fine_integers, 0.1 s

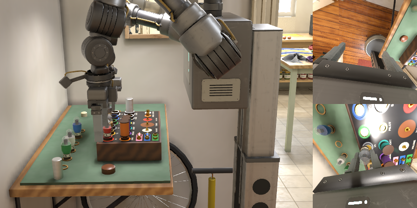R 430 -172 168, 1 -1 -100, -100 1 -1, 31. L 387 359 273, 0 0 -100, 0 -100 0, 110. Base. Camera 247 1381 644, 0 -96 -29, -100 1 -2
43050,-17231,16799,-22117,22287,-139,3057,38743,35898,27320,-31415,5,1,11000,0,0,0

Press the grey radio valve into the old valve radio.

42100,-16095,15501,-22111,22292,-41,2071,38782,35815,27330,-31413,5,0,11000,-11,0,-5
